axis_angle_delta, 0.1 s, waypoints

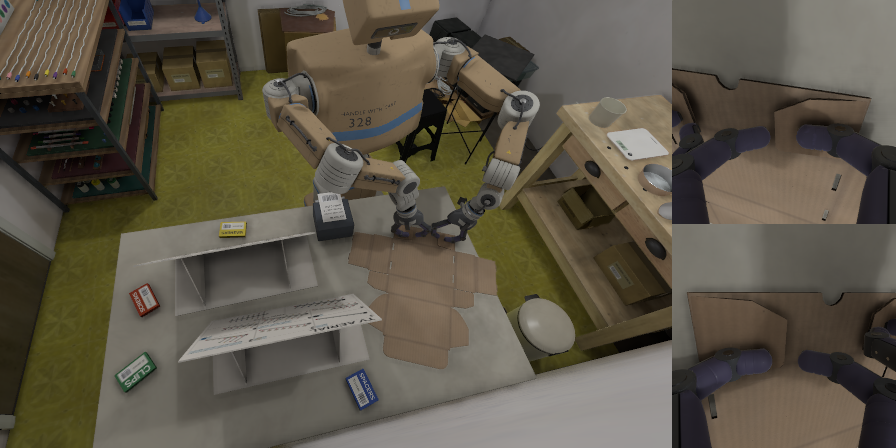R 407 11 13, 21 28 -94, 56 75 35, 18, tips 0 -17 129, 0 18 131. L 457 94 12, -4 -35 -94, 55 77 -31, 19, tips 0 17 129, 0 -18 131. Base. Camera 757 -509 973, -44 27 -85, 44 90 6

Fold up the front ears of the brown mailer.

right position: -1.6 -0.9 -0.5; rotation: -0.06 0.05 1.00 17.2; gripper: 2.0; thumb: 0.0 -0.2 0.1; index: 0.0 0.0 0.0
left position: -3.6 -0.5 0.0; rotation: -0.02 0.03 1.00 13.0; gripper: 2.1; thumb: 0.0 0.3 0.2; index: 0.0 0.0 0.1
base: 0.0 0.0 0.0
